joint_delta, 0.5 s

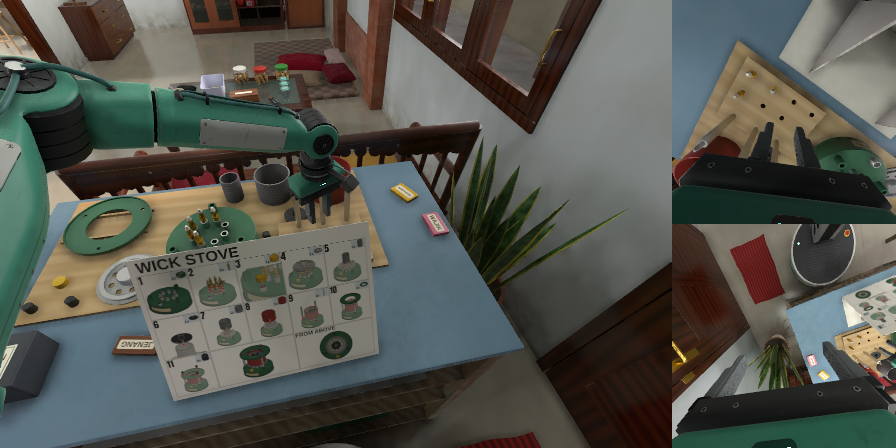R joints 164 71 -126 110 -57 115 -140, 390 -428 543, 0 0 -100, 0 100 0, 110. L joints 101 16 -115 84 103 -69 100, 633 37 176, 1 0 -100, -59 81 0, 31. Torso joints 687. Base. Head 0 47. Camera 135 -2 678, 68 0 -73, 0 -100 0

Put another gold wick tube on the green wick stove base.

R500499500500501499501500 L460443495469478524582500 B500500500 E500500
